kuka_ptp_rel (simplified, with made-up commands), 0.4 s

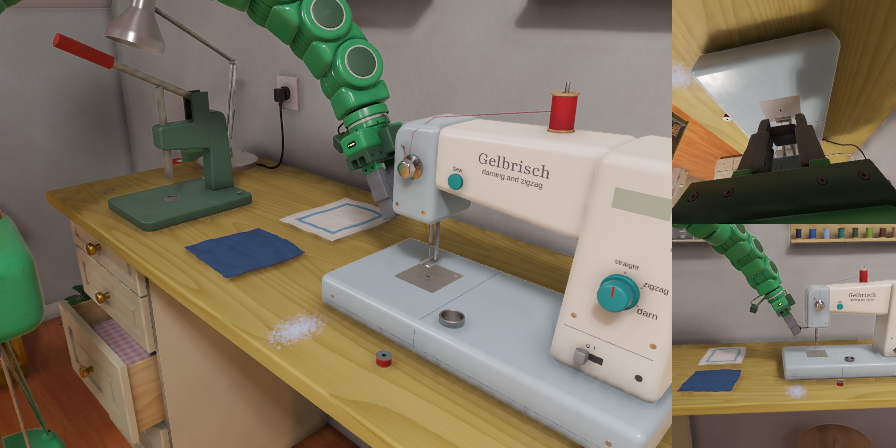R joints -46 15 -17 17 -6 17 70, 485 638 936, 49 4 -87, -10 99 -1, 30. Camera 1031 102 1217, -74 56 -38, 61 79 0

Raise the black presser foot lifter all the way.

PTP_REL {A1 0.01, A2 -0.07, A3 -0.12, A4 0.18, A5 0.08, A6 -0.31, A7 0.33}
GRIP(49.2)
